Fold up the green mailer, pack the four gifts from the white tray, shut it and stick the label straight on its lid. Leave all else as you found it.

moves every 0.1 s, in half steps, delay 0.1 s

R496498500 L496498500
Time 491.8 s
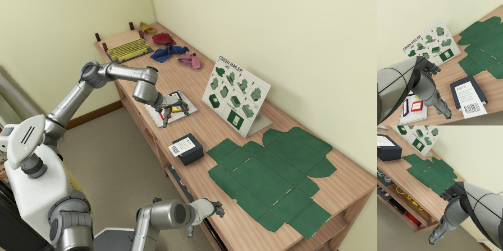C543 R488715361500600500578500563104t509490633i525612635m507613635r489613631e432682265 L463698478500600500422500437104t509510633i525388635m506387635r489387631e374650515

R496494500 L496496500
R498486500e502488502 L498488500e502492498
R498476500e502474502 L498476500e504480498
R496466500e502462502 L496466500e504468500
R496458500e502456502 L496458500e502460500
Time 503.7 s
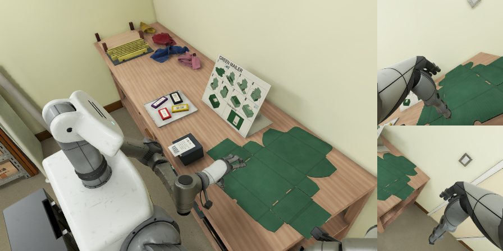C543 R576660305500600500579500561104t509490633i525612635m507613635r489613631e518628211 L519717407546582535435557450104t509510633i525388635m506387635r489387631e430714446

hold
L496498502
L494496501
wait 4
R498498499
R505502494
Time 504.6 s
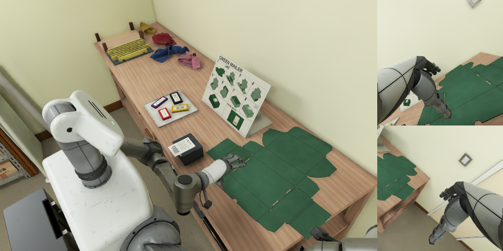C543 R577660305500600500579500561104t509490633i525612635m507613635r489613631e518628211 L519717407546582535435557450104t509510633i525388635m506387635r489387631e430714446

R513506487503500500500e500522500
R520510480504500501500e500538497
R527516475506500502500e498546496
R532524474506500502500e501552498 Le501498498
R535534477506498502500e506562505
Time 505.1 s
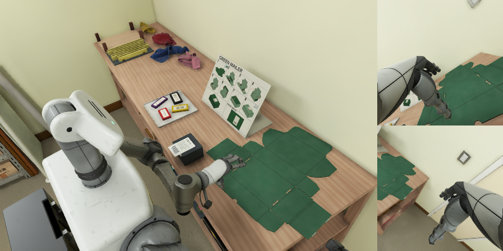C543 R583664300498600504579499561104t509490633i525612635m507613635r489613631e518637210 L519717407546582535435557450104t509510633i525388635m506387635r489387631e430714446

R537544481508496503500e510576510
R540558488508492506500e515588517
R540570500510488507500e522594527
R538580519510484507500e530602540
R537588541511478506500e537604554
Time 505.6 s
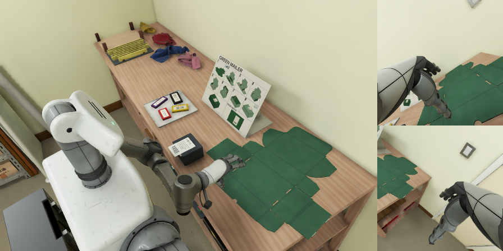C543 R594681299491599511574499568104t509490633i525612635m507613635r489613631e522660216 L519717407546582535435557450104t509510633i525388635m506387635r489387631e430714446

R532594567511472506500e545602567
R524596591511468506500e552598583
R516594618509462504500e559592598
R505588642509456502500e562582613
R494576662508452499500e564568624
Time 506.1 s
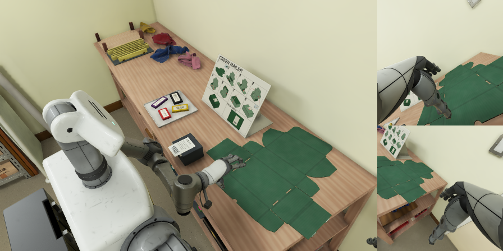C543 R600706325481597515548496587104t509490633i525612635m507613635r489613631e537684239 L519717407546582535435557450104t509510633i525388635m506387635r489387631e430714446

R482564675508450496500e563554634
R470550681506446492500
R460536681504446488500
R452524675503446487500
R445514664502448484500e544498637
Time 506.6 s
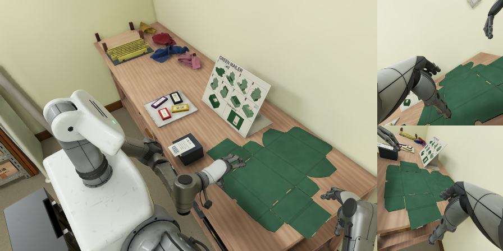C543 R592719371480598508501492600104t509490633i525612635m507613635r489613631e552693275 L519717407546582535435557450104t509510633i525388635m506387635r489387631e430714446

R441506649501450483500e537486626
R441500633501452483500e530478619
R445496614501458483500e523476608
R451492596499464484500e515474592 L497498500
R457492576499470484500e512476577
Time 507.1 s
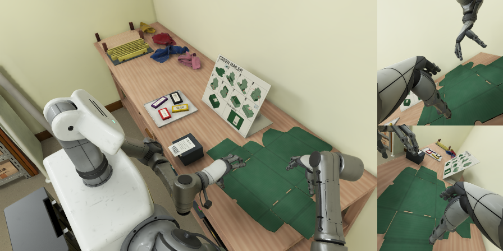C543 R579720404493600501460496591104t509490633i525612635m507613635r489613631e560687304 L519717407546582535435557450104t509510633i525388635m506387635r489387631e430714445

R465492559500476487500e508478562
R474494541499482492500
R485494523499488494500
R493496510
hold
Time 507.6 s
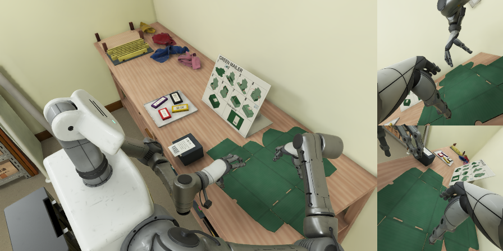C543 R574719414500600499446500584104t509490633i525612635m507613635r489613631e561683314 L519717407546582535435557450104t509510633i525388635m506387635r489387631e430714446

hold
hold
hold
R496498499
R494496498
hold
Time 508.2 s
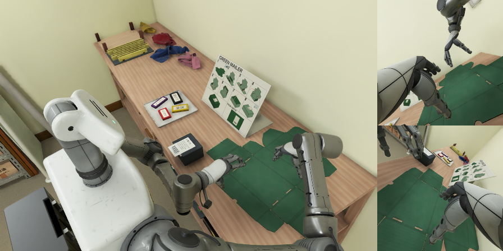C543 R574719414500600500446500584104t509490633i525612635m507613635r489613631e561684314 L519717407546582535435557450104t509510633i525388635m506387635r489387631e430714446

hold
hold
R491536518500498500500t500502501i500498501m500498500r500498500 L499506494501500498500t500498501i500502501m500502500r500502500e493506492
R485572536498494499500t500506502i500497501r500495500 L499512492502500497500t500495501i500503501r500505500e489514484
R481590541500492497500t500501500i500499500m500499500r500499500 L500516490502500497500t500483503i500509502m500505500r500505500e491512486
R484586538500494497500t500503500i500498500m500496500r500497500 L499516492502500497500t500497500i500501500m500502500r500502500
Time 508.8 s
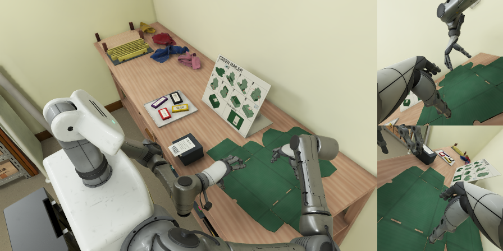C543 R572729419500600499444501583101t509493634i525609636m507611635r489610631e557687320 L519718406547581536435559451100t509506634i525391636m506389635r489390631e429716443

R488580526t500509502i500498501 L501516488502500497500t500498499i500501499m500505500r500503500
R491574516500498497500t500524504i500492502m500493501 L501516488502500497500i500500499m500505500r500505500
R495564506t499496499i500506498m500499500 L501516488502500497500t500499499i500503499m500505500
R496552502t499492498i500503499 L501516488502500497500t501496500i500504500m500505500r500505500
R498542499t498496499i500503499m500499500 L499514489502500497500i500504500m500505500r500505500
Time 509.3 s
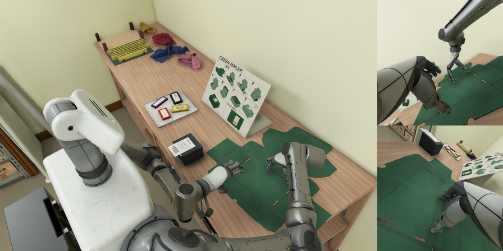C543 R570749424501600498442502582086t511503636i525604637m506606636r489608631e552692327 L520723404549579538437562452089t510501634i525396635m506396635r489396631e428718441

R498540496t500520502i500493502m500495501 L500516490502500497500t501495500i500505500m500505500r500505500
R498540496t500526502i500490502m499494502 L503518492502500497500t501496500i500505500m500505500r500505500
Rt500516502i500496501m499497502 L506518495502500497500t501495500i500504500m500505500r500505500
Rt500514502i500496501 L508518493t501496500i500505500m500505500r500504500
Rt500514501 L506518492500500497500t500495500i500502500m500501500r500504500e505502496
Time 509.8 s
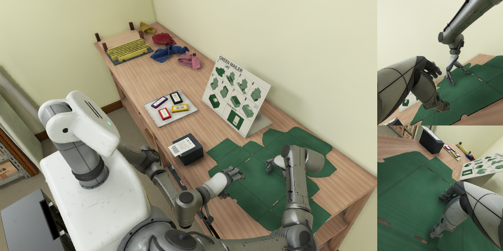C543 R570750425501600502442499581090t510497635i525604637m507604634r489608631e551692327 L520727401551576540439565454075t511494634i525402635m506404635r489404631e428719438

Rt500514501 L504516491502500497500t501484500i500509500m500504500r500504500e505502496
Rt500514501 L503516492502500497500t500498500i500502500m500503500
Rt500514501i500497500 L503516492t500498500i500504500m500505500r500504500
Rt500512501i500498500m499499501 L503516492502500497500t500501500i500504500m500505500r500505500
Rt500511502i500499500 L503516492t500497500m500505500r500505500
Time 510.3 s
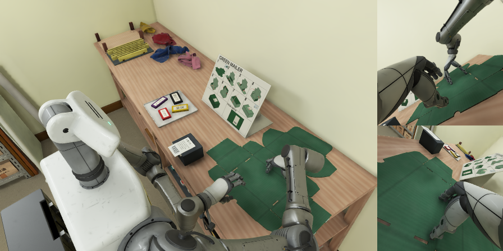C543 R570750425501600501442499582091t510496634i525603637m507604634r489608631e551693328 L521731398553574541441567455062t512487634i525409636m506409635r489409631e428720436

Rt500509501i500501499m499500501 L505518494502500497500t501496500i500505500m500505500r500505500
Rt500507501i500503499m499501502 L506518492t501496500i500505500m500505500r500504500
Rt500506501m499502502 L504518491502500497500t500495500i500503500m500502500r500505500
Rt500505501i500504499 L503516492t501484498i500509499m500504499r500504500
Rt500503501 L503516492502502497500t500499500i500502500m500502500r500502500
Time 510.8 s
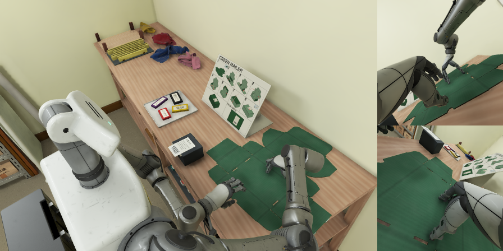C543 R570750425501600501442499582091t510496634i525603637m507604634r489608631e551693328 L522736395555571543443570457049t513481634i525416636m506416635r489417631e428721433

Rt500502500i500505498 Lt500501500m500501500r500502500
Rt500502500m499503501 Lt500492499i500506500m500504500r500501500
Rt500504501i500503499m499502502 Lt500501500i500501500m500502500
Rt500504501i500504499
Rt500503501m499503502
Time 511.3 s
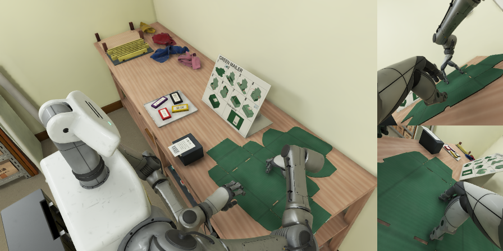C543 R570750425501600502442499582091t510496634i525603637m507604634r489608631e551693328 L522737394557570543444571458036t515474633i525422635m506420635r489419631e428721433

Rt500503500
Rt500505501i500503499m499502502 L505502504
Rt500506501i500502499 L506504505
Rt500505501
Rt500504501i500503499
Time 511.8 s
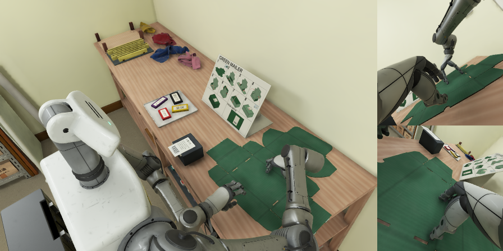C543 R570750425501600502442499582091t510496634i525603637m507604634r489608631e551693328 L523737395556570543444571458042t514478634i525420635m506420635r489419631e429721433

hold
hold
Rt500506501i500503499 L502520501e501502498
Rt500507501i500502499 L502538501e498504496
Rt500508501m499502502 L502544501e496504495
Rt500508501 L503538502e496504495
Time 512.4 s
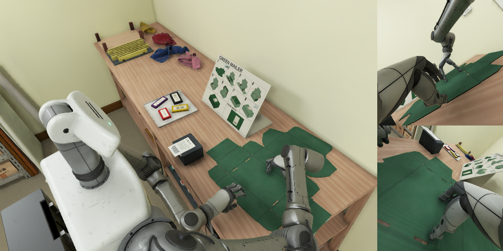C543 R570750425501600502442499582091t510496634i525603638m507604634r489608631e551693327 L523743395557570543444571458042t514478634i525420635m506420635r489419631e428722432

Rt500507501 L510524507e501500498
Rt500507501 L514510511e506498502
Rt500506501i500503499 L517504513e508496506
Rt500505501 L518502516t499503501e508496506
Rt500505501i500504499 L518502516t499504501e508494506
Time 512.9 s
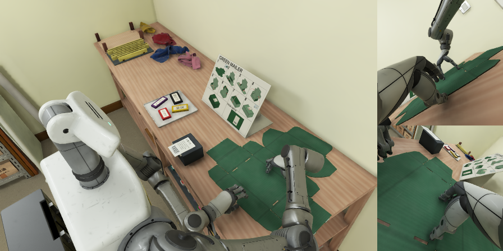C543 R570750425501600502442499582091t510496634i525603638m507604634r489608631e551693327 L526746397557570543444571458040t514476633i525420635m506420635r489419631e429722433

Rt500504501 L516502515
L513506513t499503501
L511508511
Rt500506500i500502499
Rt500507500i500501499
